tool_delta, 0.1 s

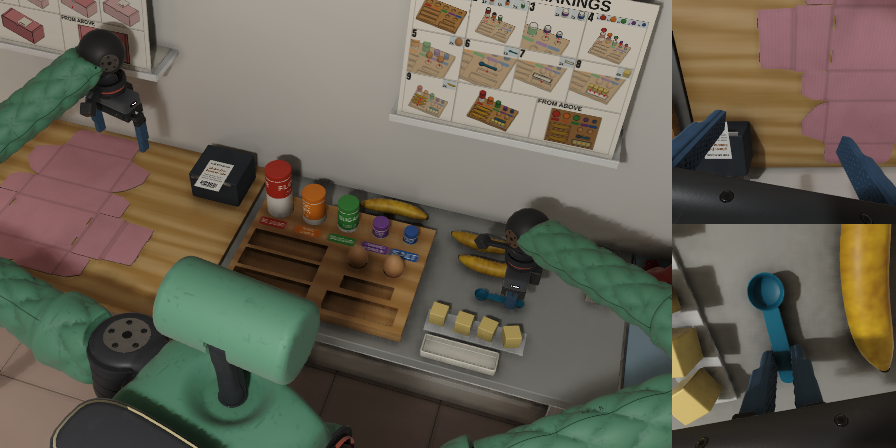R 374 1337 1039, 1 100 -1, 31 0 95, 16. L -446 1115 1298, 0 100 0, -85 0 52, 110. Camera 1359, 0 73 68, 100 -1 0

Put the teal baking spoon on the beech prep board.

R501501503500501500510 L500500500
